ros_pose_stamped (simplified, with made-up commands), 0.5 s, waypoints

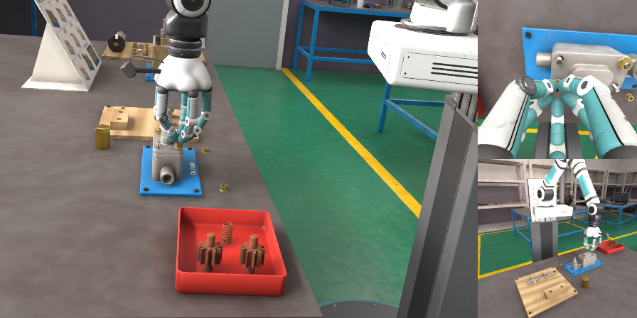R 528 194 104, 0 0 -100, -60 -80 0, 13, tips 0 -14 147, 14 -4 146, 8 11 147, -9 12 146, -13 -4 146. Camera 346 1198 441, 6 -94 -35, -99 -10 9
pose: {position: {x: 0.5276, y: 0.1937, z: 0.1035}, orientation: {x: 0.948, y: -0.318, z: 0.002, w: 0.001}}
gripper: {position: 0.0128}
thumb: {thumb_x: 0.0000, thumb_y: -0.0141, thumb_z: 0.1466}
index: {index_x: 0.0136, index_y: -0.0045, index_z: 0.1465}
middle: {middle_x: 0.0083, middle_y: 0.0112, middle_z: 0.1467}
ring: {ring_x: -0.0086, ring_y: 0.0124, ring_z: 0.1460}
little: {little_x: -0.0134, little_y: -0.0038, little_z: 0.1462}

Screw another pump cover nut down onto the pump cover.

pose: {position: {x: 0.5284, y: 0.1933, z: 0.1035}, orientation: {x: 0.982, y: 0.188, z: 0.002, w: 0.002}}
gripper: {position: 0.0159}
thumb: {thumb_x: 0.0000, thumb_y: -0.0158, thumb_z: 0.1465}
index: {index_x: 0.0147, index_y: -0.0047, index_z: 0.1465}
middle: {middle_x: 0.0092, middle_y: 0.0122, middle_z: 0.1469}
ring: {ring_x: -0.0093, ring_y: 0.0134, ring_z: 0.1461}
little: {little_x: -0.0145, little_y: -0.0044, little_z: 0.1464}
